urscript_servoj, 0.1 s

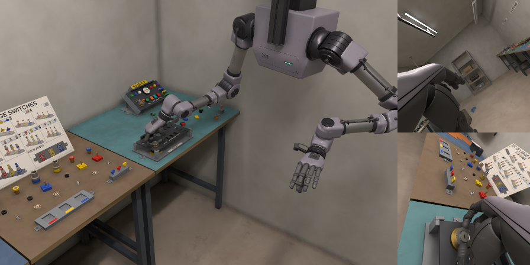R joints -6 17 95 3 -55 25, 445 -399 58, -1 1 -100, 95 -31 -1, 15, tips 13 25 109, 23 66 110, 5 44 68, -11 40 61, -27 38 55. L joints -38 49 137 141 54 -96, 379 374 228, 60 22 -77, -72 -26 -64, 96, tips 15 12 123, 26 -105 124, 5 -106 125, -16 -106 122, -40 -102 103. Torso joints 604. Base. Camera 1256 893 981, -56 -67 -49, -77 64 1
servoj([-0.1122, 0.2930, 1.6632, 0.0514, -0.9555, 0.4291]) # right
rq_move(215) # right
set_thumb([0.013, 0.025, 0.109]) # right
set_index([0.023, 0.066, 0.110]) # right
set_middle([0.005, 0.044, 0.068]) # right
set_ring([-0.011, 0.040, 0.061]) # right
set_little([-0.027, 0.038, 0.055]) # right
servoj([-0.6653, 0.8582, 2.3838, 2.4551, 0.9339, -1.6772]) # left
rq_move(0) # left
set_thumb([0.015, 0.012, 0.123]) # left
set_index([0.026, -0.105, 0.124]) # left
set_middle([0.005, -0.106, 0.125]) # left
set_ring([-0.016, -0.106, 0.122]) # left
set_little([-0.040, -0.102, 0.103]) # left
set_torso([0.604])
set_base([0.000, 0.000, 0.0000])

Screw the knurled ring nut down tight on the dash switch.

servoj([-0.0551, 0.1621, 1.5865, -0.3372, -1.1039, 0.9147]) # right
rq_move(255) # right
set_thumb([0.019, 0.052, 0.095]) # right
set_index([0.021, 0.038, 0.091]) # right
set_middle([0.005, 0.044, 0.065]) # right
set_ring([-0.011, 0.041, 0.058]) # right
set_little([-0.027, 0.038, 0.054]) # right
servoj([-0.6658, 0.8554, 2.3840, 2.4547, 0.9320, -1.6783]) # left
set_base([0.000, 0.000, -0.0001])
